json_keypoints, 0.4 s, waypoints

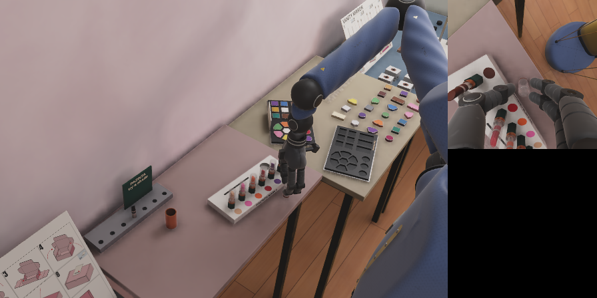R 523 -277 51, -1 4 -100, -74 67 3, 26, tips 0 -25 176, 15 23 178, -15 24 178. Camera 105 819 1211, 39 -64 -66, -83 -56 4
{"arm": {"points": [523.8, -281.0, 170.7, 540.1, -292.1, 50.1, 506.0, -261.3, 51.4], "thumb": [0.0, -24.8, 176.0], "index": [15.2, 23.5, 178.1], "middle": [-15.2, 23.8, 177.9]}}

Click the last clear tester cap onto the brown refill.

{"arm": {"points": [524.0, -281.4, 170.6, 535.3, -288.1, 50.2, 511.1, -266.2, 51.2], "thumb": [0.0, -18.1, 176.5], "index": [15.2, 15.4, 178.1], "middle": [-15.2, 16.1, 177.9]}}
